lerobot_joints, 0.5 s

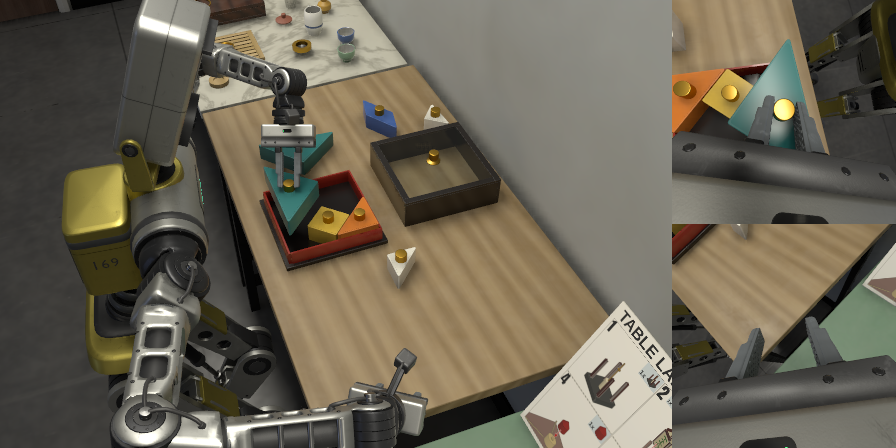R joints 49 106 -58 103 -38 63 -76, 365 -409 157, 35 61 -71, 87 -50 0, 51. L joints 66 76 -63 130 -60 72 -56, 288 160 144, -18 -62 -76, -96 28 0, 24. Torso joints 347. Base. Camera 170 -1044 1192, 13 70 -70, 98 -22 -4
{"right_j1.pos": 49.4, "right_j2.pos": 105.8, "right_j3.pos": -58.3, "right_j4.pos": 102.7, "right_j5.pos": -37.6, "right_j6.pos": 62.6, "right_j7.pos": -75.9, "right_grip.pos": 46, "left_j1.pos": 65.8, "left_j2.pos": 75.6, "left_j3.pos": -62.9, "left_j4.pos": 130.2, "left_j5.pos": -59.5, "left_j6.pos": 72.4, "left_j7.pos": -56.3, "left_grip.pos": 22, "t1.pos": 347.2, "forward.pos": 0.0, "left.pos": 0.0, "turn_left.pos": 0.0}

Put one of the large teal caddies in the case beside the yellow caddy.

{"right_j1.pos": 49.4, "right_j2.pos": 105.8, "right_j3.pos": -58.3, "right_j4.pos": 102.8, "right_j5.pos": -37.6, "right_j6.pos": 62.6, "right_j7.pos": -75.9, "right_grip.pos": 46, "left_j1.pos": 63.4, "left_j2.pos": 75.7, "left_j3.pos": -64.3, "left_j4.pos": 129.9, "left_j5.pos": -61.7, "left_j6.pos": 70.7, "left_j7.pos": -58.5, "left_grip.pos": 9, "t1.pos": 347.2, "forward.pos": 0.0, "left.pos": 0.0, "turn_left.pos": 0.0}
